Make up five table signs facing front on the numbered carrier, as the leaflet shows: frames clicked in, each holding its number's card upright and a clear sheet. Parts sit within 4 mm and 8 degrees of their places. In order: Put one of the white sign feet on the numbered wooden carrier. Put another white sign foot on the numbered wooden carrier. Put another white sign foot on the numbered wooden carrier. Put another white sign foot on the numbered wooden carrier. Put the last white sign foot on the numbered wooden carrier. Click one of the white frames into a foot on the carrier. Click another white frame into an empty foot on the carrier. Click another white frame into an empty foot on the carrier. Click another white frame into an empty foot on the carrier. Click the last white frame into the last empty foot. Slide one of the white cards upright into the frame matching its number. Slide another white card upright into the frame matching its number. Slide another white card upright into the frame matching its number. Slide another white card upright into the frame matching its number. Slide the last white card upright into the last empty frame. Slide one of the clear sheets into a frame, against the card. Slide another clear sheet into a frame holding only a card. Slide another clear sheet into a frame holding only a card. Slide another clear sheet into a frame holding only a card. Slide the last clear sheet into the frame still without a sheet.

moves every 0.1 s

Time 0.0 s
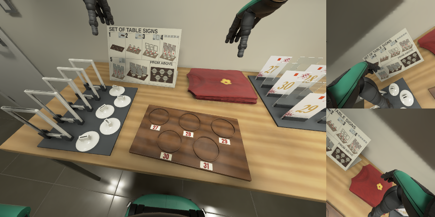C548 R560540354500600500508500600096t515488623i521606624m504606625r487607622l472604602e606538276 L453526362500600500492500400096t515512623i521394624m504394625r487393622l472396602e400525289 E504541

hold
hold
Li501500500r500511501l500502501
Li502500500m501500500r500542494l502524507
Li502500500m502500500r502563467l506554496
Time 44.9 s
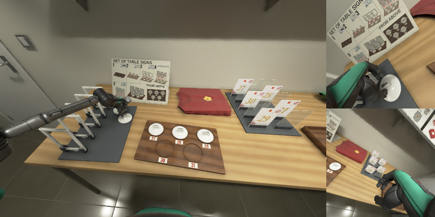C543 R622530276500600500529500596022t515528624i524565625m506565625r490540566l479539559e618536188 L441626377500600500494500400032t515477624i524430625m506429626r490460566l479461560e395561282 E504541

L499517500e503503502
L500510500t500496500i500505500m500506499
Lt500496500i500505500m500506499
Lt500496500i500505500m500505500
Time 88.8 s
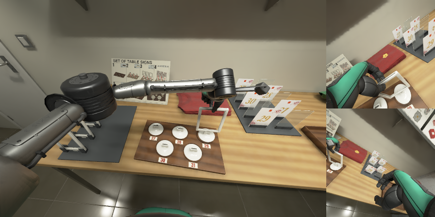C543 R622529276500600500529500596022t515528624i524565625m506565625r490540566l479539559e619536188 L556587342513599503479506402004t515462624i523442625m506443625r490460563l479461556e458543306 E504541

Lt502483494r500500497l501499497
Lr500500497
Lm500509496r500500497l500500498
hold
Lr499499497l500499498
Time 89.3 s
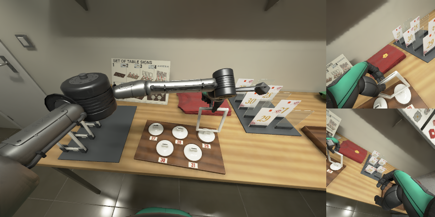C543 R622529276500600500529500596022t515528624i524565625m506565625r490540566l479539559e618536188 L556587342513599503479506402004t515462624i523442625m506443625r490460558l479460553e458543306 E504541

hold
hold
Lr500499499l500499499
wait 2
L503499499500500502500r500498499
L506499499500500504500
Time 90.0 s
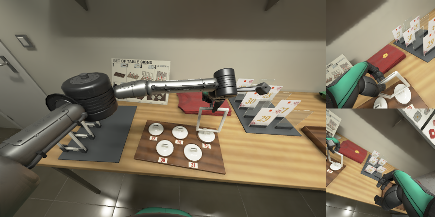C543 R622529276500600500529500596022t515528624i524565625m506565625r490540566l479539559e619536188 L557587341512599503479506402004t515462624i523442625m507443625r490457556l478458551e459543306 E504541

L507498499500499505500
L507498499500499505500
L507498499500500505500
L507499499501500505500
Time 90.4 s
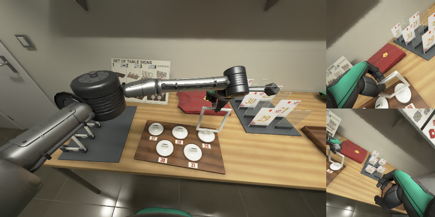C543 R622529276500600500529500596022t515528624i524565625m506565625r490540566l479539559e618536188 L559586341505600503479504402004t515462624i523442625m507443625r490457556l478458551e465541305 E504541

L504499499
hold
hold
hold
hold
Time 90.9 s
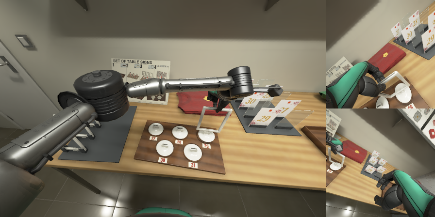C543 R622529276500600500529500596022t515528624i524565625m506565625r490540566l479539559e619536188 L560586341503600504480505402004t515462624i523442625m507443625r490457556l478458551e467541304 E504541

Lt503472487i498513495m499514493r500500501l500500501
Lt506459475i496521490m498521487
Lt506456472i496522489m498523486
Lr500500499
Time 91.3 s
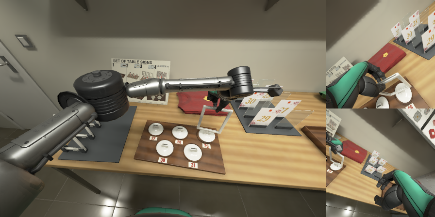C543 R622529276500600500529500596022t515528624i524565625m506565625r490540566l479539559e618536188 L560586341503600504480505402002t514461624i526444625m506443625r490457557l478458552e467541304 E504541

L500500500t507456472i493519491m498524486l500500499
L500503500i495520490
L500505500i497522489
L500505500i501525488m499521487
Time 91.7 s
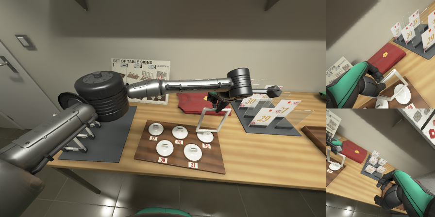C543 R622529276500600500529500596022t515528624i524565625m506565625r490540566l479539559e618536188 L560588341503600504480505402002t516461624i524442625m505444625r490457556l478458551e467541304 E504541

L500505500500500501500
L500505500i495523489
L500507499
L500509499499500500500
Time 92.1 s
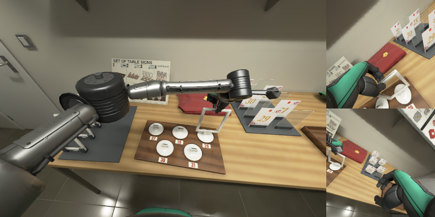C543 R622529276500600500529500596022t515528624i524565625m506565625r490540566l479539559e619536188 L560588341503600505480505402002t516460624i523442625m507444625r490457556l478458551e468542304 E504541

L500511499
L501512500
L501513500t504457473
Lt506456472
hold
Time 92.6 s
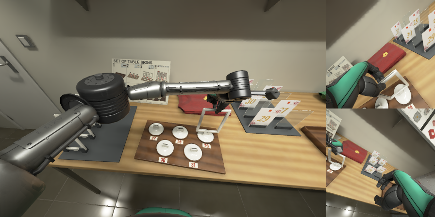C543 R622529276500600500529500596022t515528624i524565625m506565625r490540566l479539559e619536188 L560589342503600505480505402002t516460624i523442625m507444625r490457556l478458551e468543305 E504541

hold
L499507500499502500500
L498503500499504500500
L498499501500506499500
L497495501500506499500t504465481i497518492m498517491
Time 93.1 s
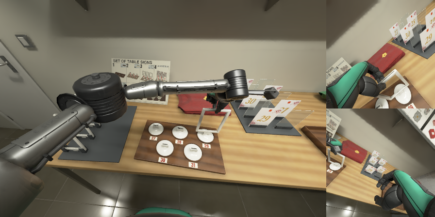C543 R622529276500600500529500596022t515528624i524565625m506565625r490540566l479539559e619536188 L559588341504600504476505403002t517460624i523442625m507444625r490457556l478458551e465542305 E504541

L498495500t501487496i499506498m499506498
L499496500500501499500t500501500i500499500m501500500
Lt500501500m501499500
Lt500501499i500498500m500498499
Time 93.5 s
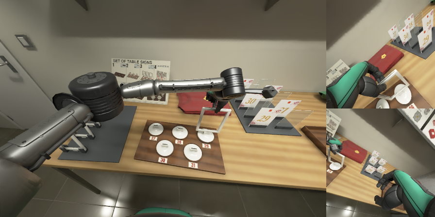C543 R622529276500600500529500596022t515528624i524565625m506565625r490540566l479539559e619536188 L559587341505600504473506404007t517463625i523440626m507443626r490457556l478458551e463542305 E504541

Lt500501499i500498500m500498499
Lt500506500i500495500m500495500r500501501l500501501
Lt499510500i500491500m500491500r500501502
Li500494500r500502506l501502505
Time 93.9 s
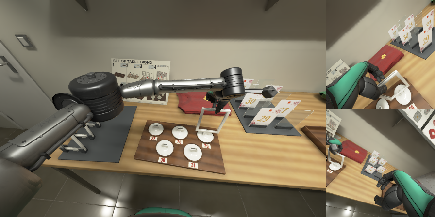C543 R622529276500600500528500596022t515528624i524565625m506565625r490540566l479539559e618536188 L559587341505600504473506404014t517467624i523437626m507438625r490458556l478459551e463542305 E504541

Lt499505500i501498500m499496500r500501504l501501503
Ll501501505
Lr500502503l500501504
Lr500502503
